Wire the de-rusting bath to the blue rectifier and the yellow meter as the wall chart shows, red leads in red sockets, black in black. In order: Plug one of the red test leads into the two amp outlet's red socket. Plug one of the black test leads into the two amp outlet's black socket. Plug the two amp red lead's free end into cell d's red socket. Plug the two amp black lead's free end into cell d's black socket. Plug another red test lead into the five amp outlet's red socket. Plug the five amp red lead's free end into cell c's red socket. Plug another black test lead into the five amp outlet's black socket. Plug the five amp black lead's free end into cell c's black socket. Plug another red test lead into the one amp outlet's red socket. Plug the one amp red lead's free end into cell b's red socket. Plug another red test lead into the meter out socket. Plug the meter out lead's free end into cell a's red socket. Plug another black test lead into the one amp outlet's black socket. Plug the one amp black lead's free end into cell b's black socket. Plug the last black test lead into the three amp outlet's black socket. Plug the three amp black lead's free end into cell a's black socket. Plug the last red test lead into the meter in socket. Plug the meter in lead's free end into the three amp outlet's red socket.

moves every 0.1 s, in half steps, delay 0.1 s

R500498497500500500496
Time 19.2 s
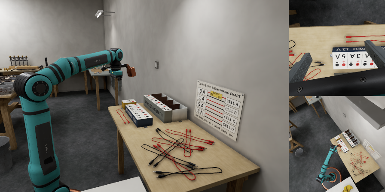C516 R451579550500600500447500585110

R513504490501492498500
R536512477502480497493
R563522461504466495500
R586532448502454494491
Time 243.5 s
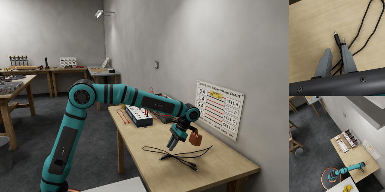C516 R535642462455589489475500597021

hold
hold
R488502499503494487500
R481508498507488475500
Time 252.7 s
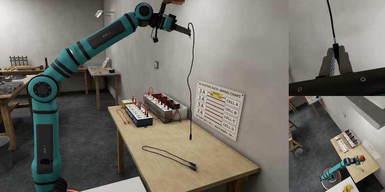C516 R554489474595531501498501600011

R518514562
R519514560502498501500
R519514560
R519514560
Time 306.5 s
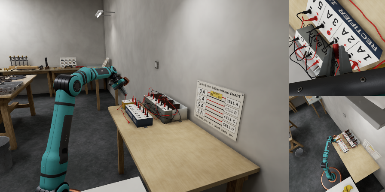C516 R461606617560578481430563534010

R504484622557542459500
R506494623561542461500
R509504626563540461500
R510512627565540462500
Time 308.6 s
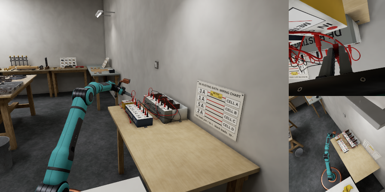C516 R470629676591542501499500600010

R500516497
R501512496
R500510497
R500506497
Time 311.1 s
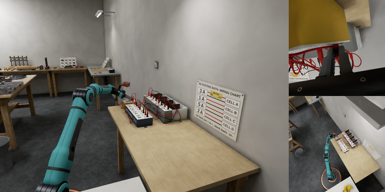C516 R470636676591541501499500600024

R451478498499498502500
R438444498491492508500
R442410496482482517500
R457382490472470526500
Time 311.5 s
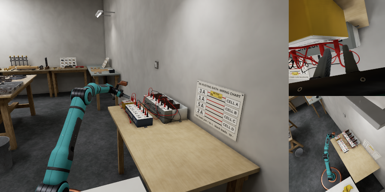C516 R461630676590544502496504600024

R471374475463462532500
R489398446453454534500
R499436413446450537497
R509478381443450537500
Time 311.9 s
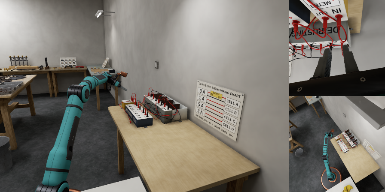C516 R457612672580560509473522594024

R514504359443450537500
R516522348446448537500
R516526343451446538496
R517526341458446538500
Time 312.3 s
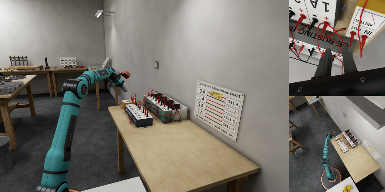C516 R459611647560579506438542566021

R517524341465444539500
R517524344472444539500
R517522344478444541497
R516522345484446541500
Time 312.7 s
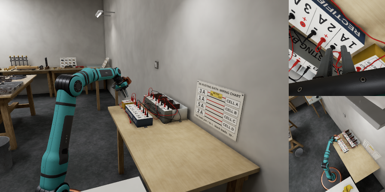C516 R462617618538593503411535528017

R518522347491446538500
R518528352497448536500
R521538362504452534500
R523560392506464525500
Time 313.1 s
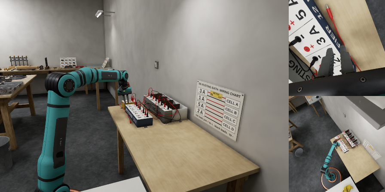C516 R466622590512599505401513492014

R525576426507476518497
R521576463504486508500
R517558485502494504500
R508532496
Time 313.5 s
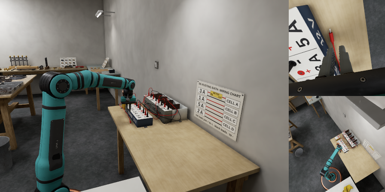C516 R470635574498599510403500474011

hold
hold
hold
hold
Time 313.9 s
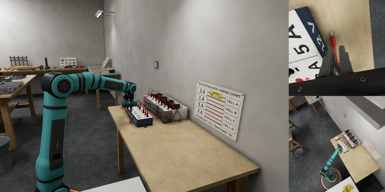C516 R471639574497599510404500473011

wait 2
R506516492
R512534484500500500503
R518550481
R515552481500502500495
R510552487
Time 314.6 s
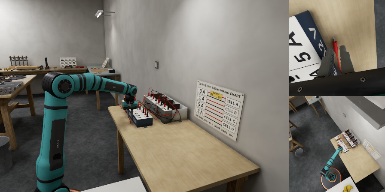C516 R473645572497599510404500473014

R506546492
R501540496
R500532497
R500520497
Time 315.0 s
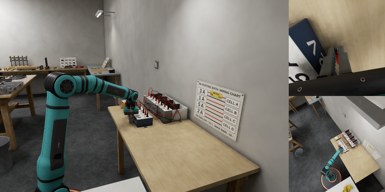C516 R475655571497599510403500474009

hold
hold
R498496499
R498496499500500500491
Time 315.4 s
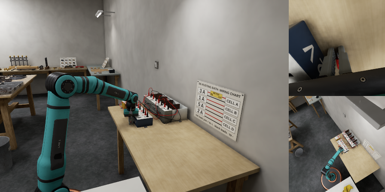C516 R475657571497599510403500474009

hold
hold
hold
hold
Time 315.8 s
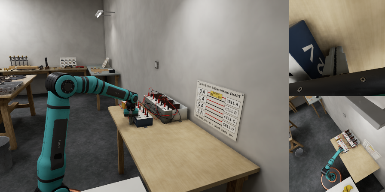C516 R474657571497599510403500474002

hold
R489486494501494498500
R477476490501488498500
R461476482500480500500
R453490479500476500500
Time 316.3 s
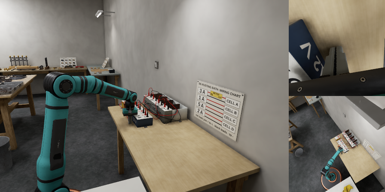C516 R472655570498599510405501470002

R459508484499480502500
R473518489500486500512
R488516493
hold
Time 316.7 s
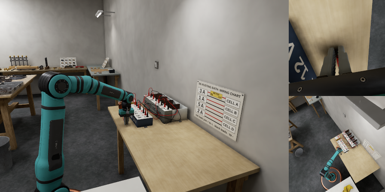C516 R465657567496599509409501458014

hold
R500492500
R499472502497500500500
R496450505493498499503
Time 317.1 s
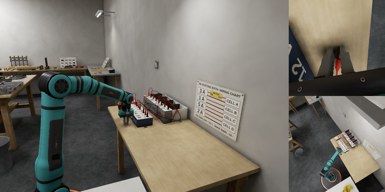C516 R465656567496600509409500458014

R489442517476496494500
R482450529463496489500
R481464538457496484500
R482472537456498481504
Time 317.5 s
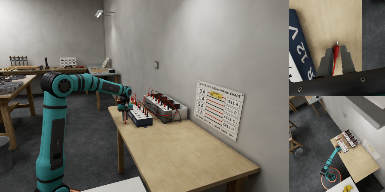C516 R463647571500600493410497456017

R481474534456500478500
R483476532460502477500
R486480527466502479500
R490482520475502480500
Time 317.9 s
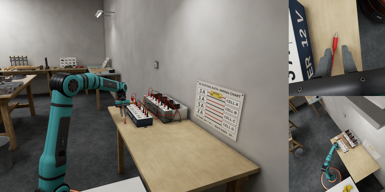C516 R460643578514593466410498457021

R494488511484502488500
hold
hold
R500498497
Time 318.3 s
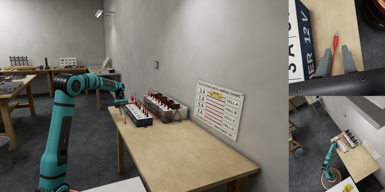C516 R459641580520588457409500458021

hold
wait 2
R507520491503492502509
R515542481505484504512
R520554475505484504500
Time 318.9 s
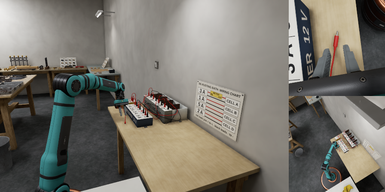C516 R460644580520589459410500456033

R517554475503488502500
R513548477
R509540482
R505522486
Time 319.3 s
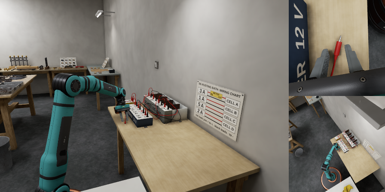C516 R463655575522590462414499449033

hold
R500498497
hold
R498498499501500498467
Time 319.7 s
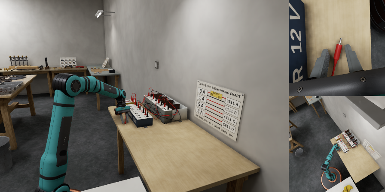C516 R463656574522590462414499449033

hold
hold
hold
hold
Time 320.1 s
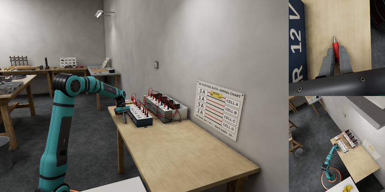C516 R463656574522590462414500449011

hold
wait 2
R501498498
hold
hold
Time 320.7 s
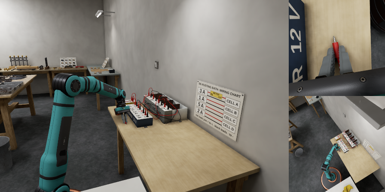C516 R463656574522590462414500449011

hold
R500472500
R500442500501504496500
R505404504508514483500
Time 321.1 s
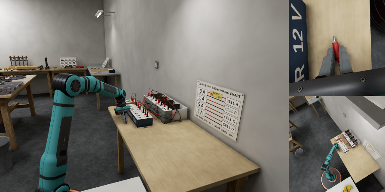C516 R464652575523590462413501450011

R511384509515526471500
R518386516523538457500
R521408522531548450500
R522432524537552445500
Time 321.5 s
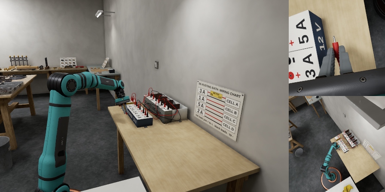C516 R466633578536587467408528473011

R522446524542550446500
R520452523543548448500
R523454523548546451500
R523454523552546452500
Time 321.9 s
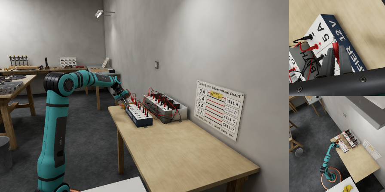C516 R470624582553581475418556509011

R523456526556544455500
R523460526557544456500
R528466526559542460500
R531474529562540462500
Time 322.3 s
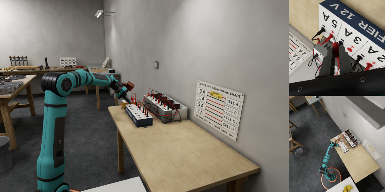C516 R475616588571569485449564557011

R534480529567538463500
R537486531568536464500
R541492532569534467500
R544502534570532471500
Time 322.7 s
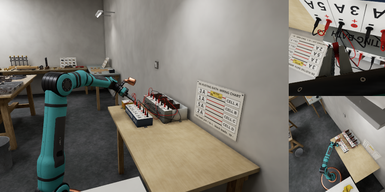C516 R481614593581558493476544587011

R548516532569528473500
R553540526559522480500
R554564519544514486500
R544566509523508493500
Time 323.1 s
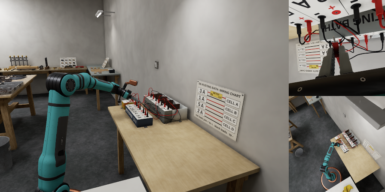C516 R491619599589546500496507600011

R529552502
R514528498503500500500
hold
hold
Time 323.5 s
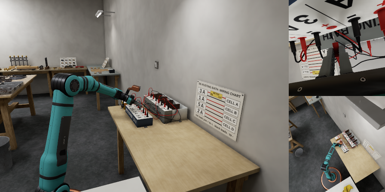C516 R496628601590544501499500600011

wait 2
R501502498
R502506497500502497500
R502512497
R500514497
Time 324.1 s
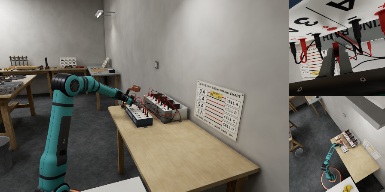C516 R496629600590543501499500600011

R498514499
R498510499
R500508497
R500506497
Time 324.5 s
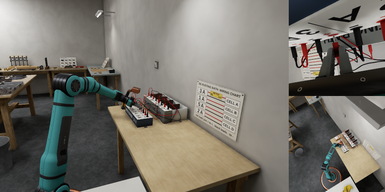C516 R496632601590543501499500600011

hold
hold
hold
R501506498
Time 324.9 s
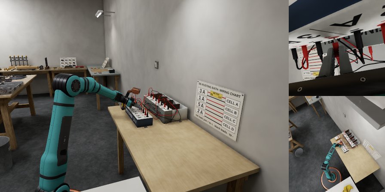C516 R496633601590543501499500600011

R501512498
R501520498
R500522497
R501524498
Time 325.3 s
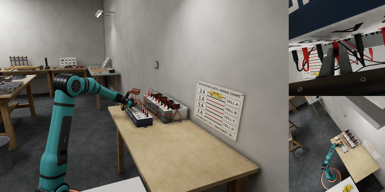C516 R496635601591542501499500600011

R501520498
hold
hold
R501508498
R501500498
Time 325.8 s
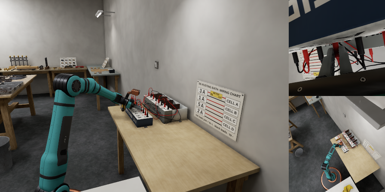C516 R496636601591541501499500600011

R501496498
hold
hold
R500496497502500501513
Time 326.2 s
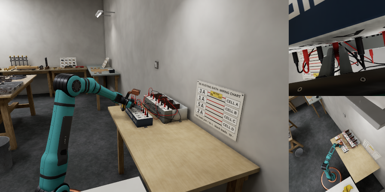C516 R496636601590543500500501600011

R497496498
R477492497
R452480496
R441448495502504504500
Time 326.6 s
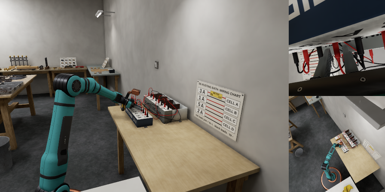C516 R494635601590543500500500600024

R442412496504508508500
R452382496505512514500
R457364500505512519506
R444366507503508525500
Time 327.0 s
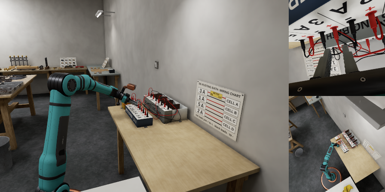C516 R484619600587548497505498600024

R425374515502502530507
R399392523500494533500
R383406530497488533508
R373416536496484535500
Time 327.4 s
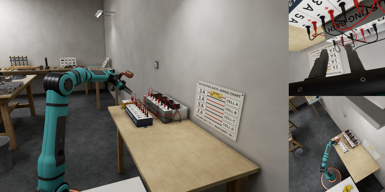C516 R469597604576565497505498600045

R372420538496480535507
R369420538496476535500
R371422536496474535506
R377428534496472535500
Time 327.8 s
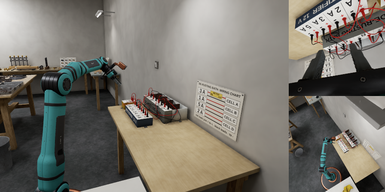C516 R448584610562578503494501600052

R394436529497474530500
R420450521499478524500
R442464516499484517500
R468480508
